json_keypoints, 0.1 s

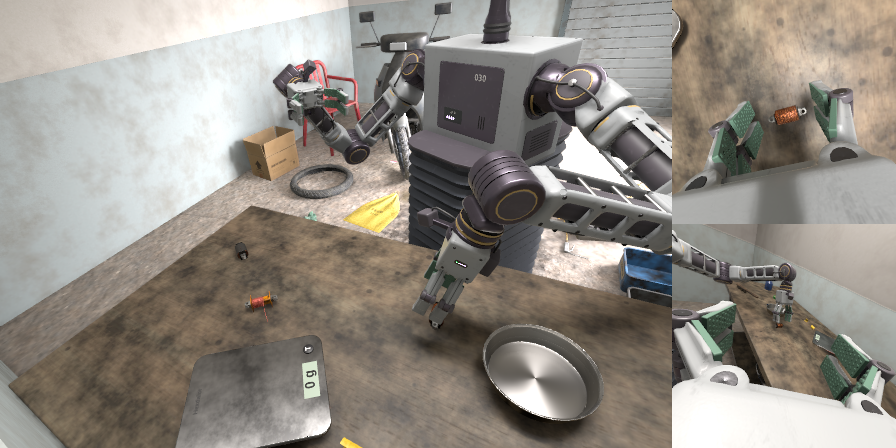R 499 -95 1171, 7 99 -15, 100 -6 4, 112. L 567 366 963, 19 -28 -94, -83 -57 0, 72. Camera 889 673 1415, -37 -74 -56, -85 51 -11
{"right": {"points": [491.0, -213.1, 1188.9, 433.2, -90.7, 1168.5, 564.7, -98.8, 1173.4]}, "left": {"points": [544.0, 399.6, 1076.3, 528.9, 340.3, 963.2, 605.2, 392.5, 963.4]}}

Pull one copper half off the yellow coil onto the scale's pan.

{"right": {"points": [491.1, -213.1, 1188.7, 433.3, -90.6, 1168.4, 564.9, -98.8, 1173.4]}, "left": {"points": [546.8, 397.2, 1056.5, 531.8, 337.8, 943.4, 608.1, 390.1, 943.6]}}
